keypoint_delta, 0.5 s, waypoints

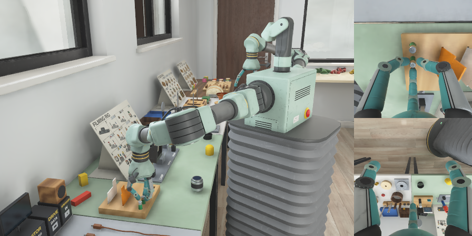R 412 352 1717, 0 100 0, -68 0 -73, 142, tips 0 -82 147, 71 41 147, -71 41 147. L -140 614 996, 0 100 0, -96 0 -29, 20, tips 0 18 147, 15 -8 147, -16 -9 147. Base. Camera 670, -1 30 95, 100 2 0

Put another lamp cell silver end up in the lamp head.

R500500500i500500500 L500500500519500506481500494t500493498i491504498m506504498 B500500500
